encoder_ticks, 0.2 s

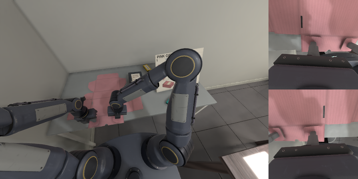R joints -27 39 24 118 -36 41 79, 296 59 20, 0 13 -99, -2 -99 -13, 0. L joints -10 8 -14 134 -17 38 8, 299 214 21, 0 -14 -99, -2 -99 14, 0. Torso joints 435. Base. Camera 46 -13 622, 61 -11 -79, -18 -98 0
1743,2487,2316,3389,1636,2517,2943,0,1936,2144,1888,3577,1858,2477,2139,0,435,0,0,2048

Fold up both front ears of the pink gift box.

1741,2493,2311,3390,1631,2510,2946,0,1942,2154,1885,3579,1859,2464,2133,0,435,0,0,2048
